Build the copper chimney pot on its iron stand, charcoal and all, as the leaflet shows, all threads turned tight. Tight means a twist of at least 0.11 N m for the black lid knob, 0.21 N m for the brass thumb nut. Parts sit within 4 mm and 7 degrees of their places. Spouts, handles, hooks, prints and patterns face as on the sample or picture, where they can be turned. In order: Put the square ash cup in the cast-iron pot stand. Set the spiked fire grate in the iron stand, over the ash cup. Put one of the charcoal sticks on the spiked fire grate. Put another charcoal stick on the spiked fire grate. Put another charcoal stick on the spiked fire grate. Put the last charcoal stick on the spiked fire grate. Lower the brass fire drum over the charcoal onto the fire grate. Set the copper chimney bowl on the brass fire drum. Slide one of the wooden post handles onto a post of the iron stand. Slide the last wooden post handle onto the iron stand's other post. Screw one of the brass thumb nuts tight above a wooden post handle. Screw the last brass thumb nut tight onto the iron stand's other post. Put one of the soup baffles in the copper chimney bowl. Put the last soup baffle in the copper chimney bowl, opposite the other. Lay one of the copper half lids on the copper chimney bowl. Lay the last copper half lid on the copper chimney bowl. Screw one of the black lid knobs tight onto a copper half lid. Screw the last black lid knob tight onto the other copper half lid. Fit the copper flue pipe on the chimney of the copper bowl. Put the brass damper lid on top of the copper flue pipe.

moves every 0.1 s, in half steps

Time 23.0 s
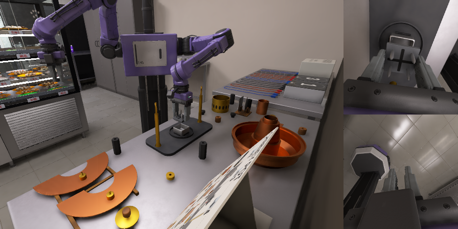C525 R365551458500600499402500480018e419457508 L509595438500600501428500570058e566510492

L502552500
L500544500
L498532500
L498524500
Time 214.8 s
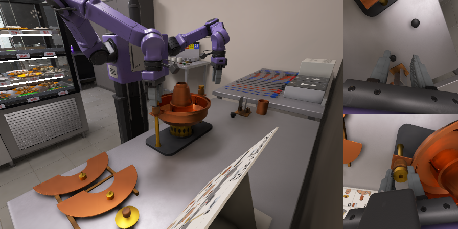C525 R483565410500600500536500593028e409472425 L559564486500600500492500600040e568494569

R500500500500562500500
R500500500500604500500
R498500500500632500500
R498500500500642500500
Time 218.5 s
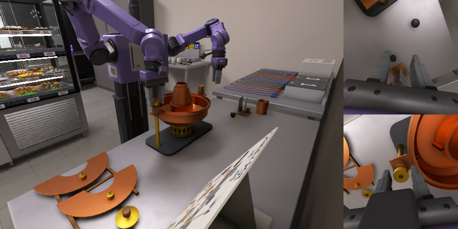C525 R483565410500600500575500566040e412468429 L559564486500600500492500600040e568494569

R500500498500386498500
R500500498500422500477
R500500500500470500500
R500500502500512500500
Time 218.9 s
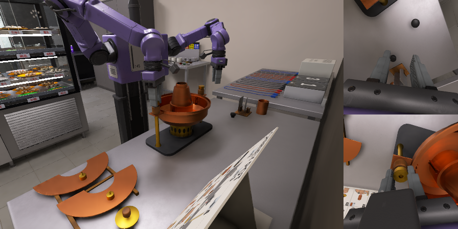C525 R483565410500600500532500595028e408473424 L559564486500600500492500600040e568494569

R498500500500562500500
R498500500500604500500
R498500500500630500500
R498500500500642502500
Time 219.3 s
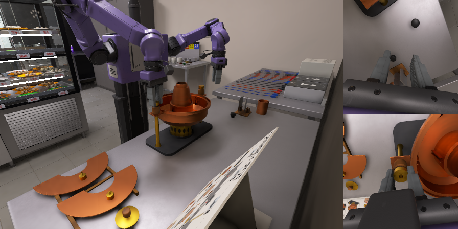C525 R483565410501600500570499571027e411469428 L559564486500600500492500600040e568494569

R498500500500646502500e551454564
R498500500500646502500
R498500500500646502500
R498500500500646502500
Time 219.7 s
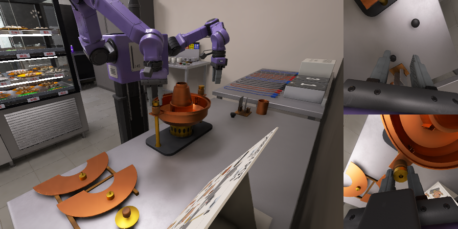C525 R483565410501600500600499498027e419462438 L559564486500600500492500600040e568494568

R500500500500646502500
R500500500500646502500
R500500500500646502500
R500500500500646502500
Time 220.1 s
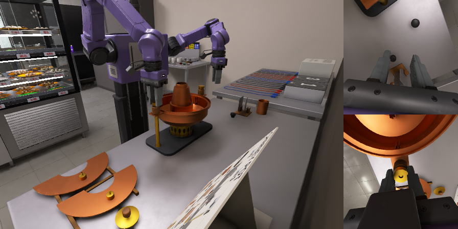C525 R483565410501600500567500425027e428459448 L559564486500600500492500600040e568494568

R500500500500646502500
R500500500500640502500e557500561
R500500500500612502500
R500500498500578502500
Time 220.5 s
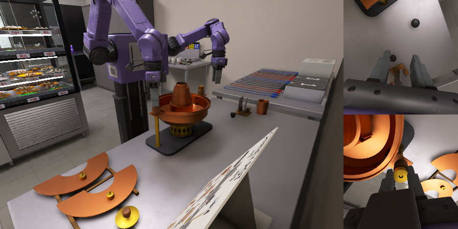C525 R482565410501600500495500400027e436458458 L559564486500600500492500600040e568494568

R500500498500530502500
R500500498500488500513
R500500498500438500500
R500500498500396500500
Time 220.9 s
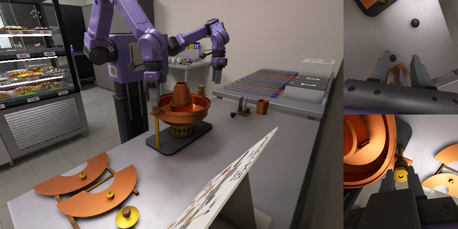C525 R482565410500600500491500400027e437458458 L559564487500600500492500600040e568494569

R500500500500368500500
R500500500500356500500
R500500500500352500500e449506444
R500498500500352500500
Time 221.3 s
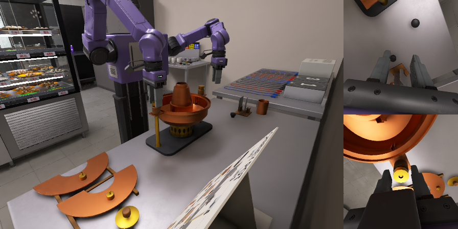C525 R482565410500600500562500422040e429458449 L559564486500600500492500600040e568494569

R500498500500352500500
R500500500500352498500
R500500500500352498500
R500500500500354498500
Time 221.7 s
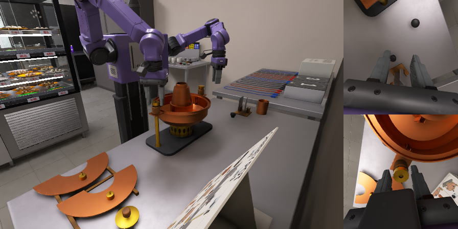C525 R483565410500600500600500493040e420462439 L559564486500600500492500600040e568494569

R500500500500354500500
R500500500500354500500
R500500498500352500500
R500500498500358500500
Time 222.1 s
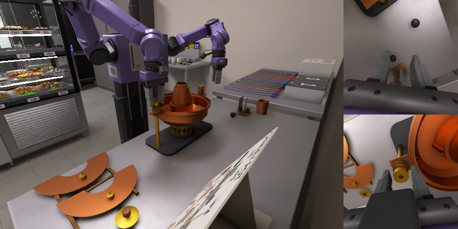C525 R483565410500600500572500569040e412468429 L559564486500600500492500600040e568494569

R500500498500386500500
R500500500500422498477
R500500500500470498500
R500500498500510500500
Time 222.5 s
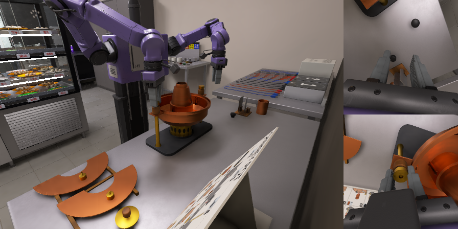C525 R483565410500600500528500596029e408474424 L559564486500600500492500600040e568494569

R500500500500558500500
R500500500500594500500
R500500500500620500500
R498500500500630502500
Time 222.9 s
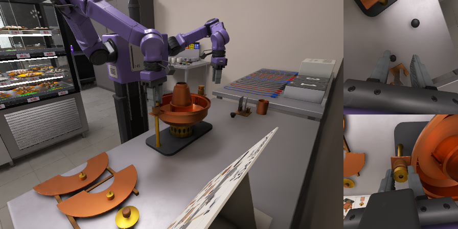C525 R483565410501600500564499576029e411469428 L559564486500600500492500600040e568494568

R498500500500632502500
R500500500500632502500
R500500498498630502500
R500500498498632502500
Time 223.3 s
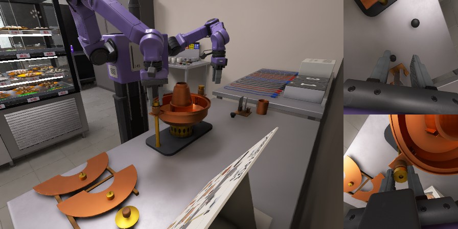C525 R483565410501600501599499513027e418463436 L559564486500600500492500600040e568494568

R500500498498632502500e553472564
R500500498500632502500
R500500498500630502500
R498500498500630502500
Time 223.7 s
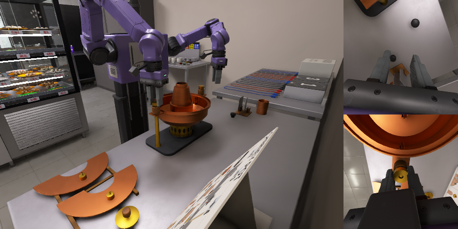C525 R483565410501600500582500443027e426459445 L559564486500600500492500600040e568494568

R498500498500632502500
R498500498500632502500
R498500498500632502500
R498500498500626502500e551502556
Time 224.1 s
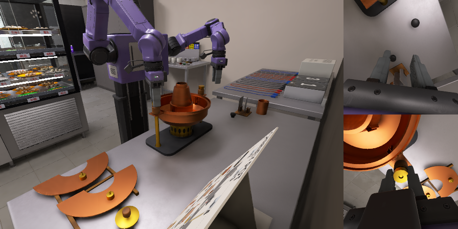C525 R483565410501600500522500402027e433458454 L559564486500600500492500600040e568494569

R498500498500604502500
R498500498500574502500
R498500498500542502500
hold
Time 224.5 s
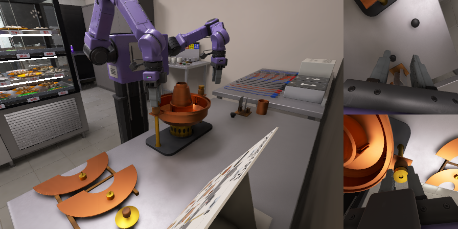C525 R483565410500600500473500404027e439459460 L559564487500600500492500600040e568494569

hold
hold
hold
R498498500500486500500
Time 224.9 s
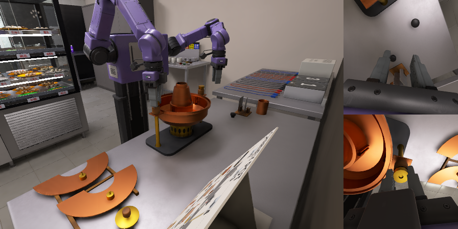C525 R483565410500600500470500405027e439459460 L559564487500600500492500600040e568494569

R498500500500466500513
R498500500500428500500
R498500500500392500500
R498500500500366500500
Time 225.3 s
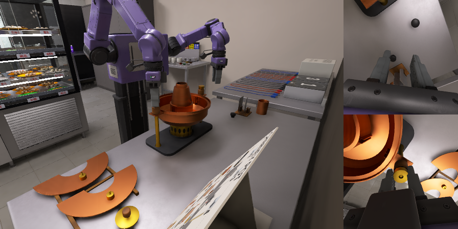C525 R483565410500600500510500400039e436458457 L560564486500600500492500600040e568494569

R498500498500356500500
R500498500500352500500e451506444
R502498500498352500500
R502500500498352500500
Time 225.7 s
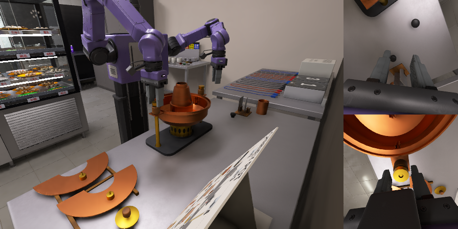C525 R482565410500600500580500440040e428459447 L559564486500600500492500600040e568494569

R500500500500352500500
R500500500500354500500
R500500500500354500500
R500500500500354498500
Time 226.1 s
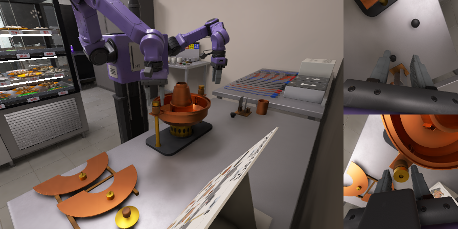C525 R483565410500600500598500518040e419463437 L559564486500600500492500600040e568494569

R500500500500352498500
R500498500500352500500
R500500500500358500500
R500500498500386500500
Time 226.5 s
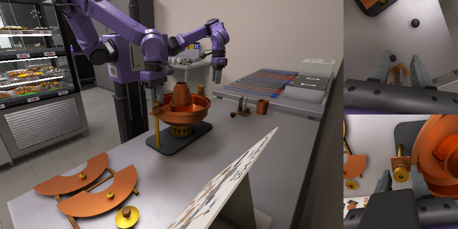C525 R483565410500600500554500584040e411470428 L559564486500600500492500600040e568494569

R500500498500422500477
R500500500500470500500
R500500502500512500500
R500500500500560500500
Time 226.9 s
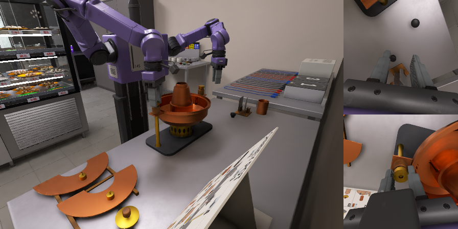C525 R483565410500600500539500592029e409473424 L559564486500600500492500600040e568494569

R500500500500596500500
R500500500500622500500
R500500500500632500500
R500500500500634500500
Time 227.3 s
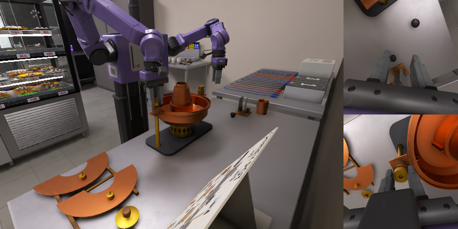C525 R483565410500600500587500549029e413467430 L559564486500600500492500600040e568494568

R500500500500636500500
R500500500500636500500
R500500500500636502500
R500500500500634502500e553474564
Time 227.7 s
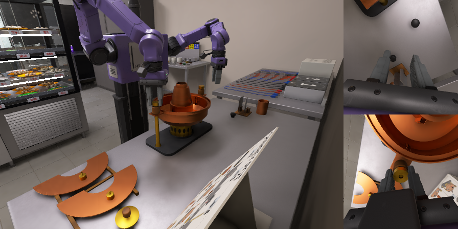C525 R483565410501600500597500476029e420462439 L559564486500600500492500600040e568494568

R500500500500634502500
R500500500500634502500
R500498500500632502500
R500498498500616502500
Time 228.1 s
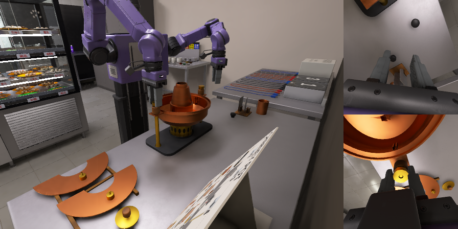C525 R483565410500600500555500416029e429459449 L559564486500600500492500600040e568494569

R500498498500596502500
R500498498500574500500
R500498498500562500500
R500498498500550500500
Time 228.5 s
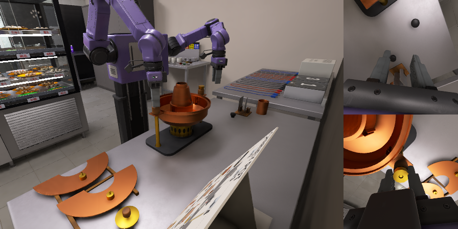C525 R483565410500600500514500401029e434458454 L559564486500600500492500600040e568494569

R500498498498540500500
R500498498498526500500
hold
hold
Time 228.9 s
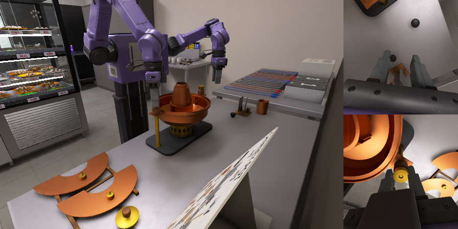C525 R483565410500600500500500400029e436458457 L559564486500600500492500600040e568494569

R500498498500502500500
hold
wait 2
R500498498500506500500
R500498498500514500500
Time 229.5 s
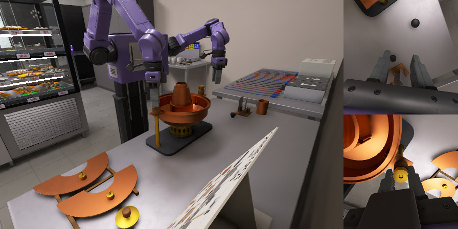C525 R483565410500600500498500400029e436458457 L559564486500600500492500600040e568494569

R500498498500522500500
R500498498500528500500
R500498498500530500500
R500500498500530500500
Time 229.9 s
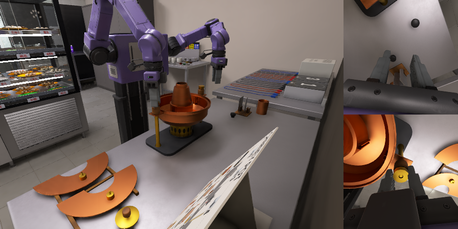C525 R483565410500600500483500401029e437458458 L559564486500600500492500600040e568494569

R500500498500526500500
R500500498498520500500
hold
R498500498500506500500
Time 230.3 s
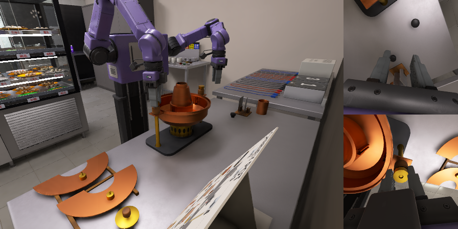C525 R483565410500600500472500404028e438459459 L559564486500600500492500600040e568494569

hold
hold
hold
R498500500500506500500
R498500500500512500500e511502511
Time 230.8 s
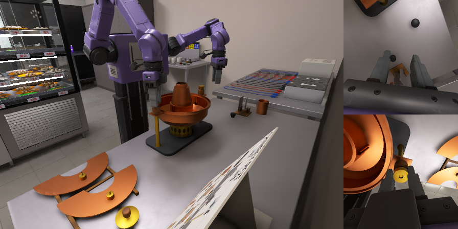C525 R483565410501600500471500404028e438459459 L559564486500600500492500600040e568494569

R498500500500522502500
R500500500500528502500e509502507
R500500498500530502500e500500496
R500500498500528500500
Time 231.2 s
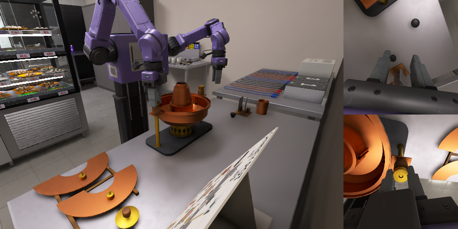C525 R482565410500600500458500409027e440459461 L559564486500600500492500600040e568494569

R500500498500524498500
R500500498500522500500
hold
hold
